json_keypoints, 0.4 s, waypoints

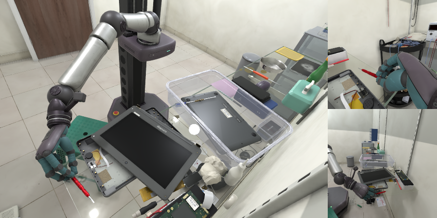R 580 -664 15, 75 8 -66, 38 -86 34, 1, tips 17 40 124, 24 53 124, 7 58 125, -10 40 64, -22 39 58. Camera 878 -664 503, -48 53 -70, 65 75 12
{"arm": {"points": [489.9, -673.4, 93.5, 576.0, -655.0, 11.4, 584.0, -672.8, 18.4], "thumb": [16.6, 39.7, 123.9], "index": [23.6, 53.1, 124.5], "middle": [6.7, 57.6, 125.2], "ring": [-9.8, 39.9, 64.2], "little": [-21.7, 39.2, 57.6]}}

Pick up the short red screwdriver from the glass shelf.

{"arm": {"points": [481.4, -671.0, 90.3, 568.1, -655.6, 8.2, 575.3, -673.0, 14.9], "thumb": [15.6, 41.0, 123.5], "index": [23.6, 52.6, 124.4], "middle": [6.5, 54.3, 124.5], "ring": [-9.8, 40.8, 62.8], "little": [-21.5, 39.1, 57.4]}}
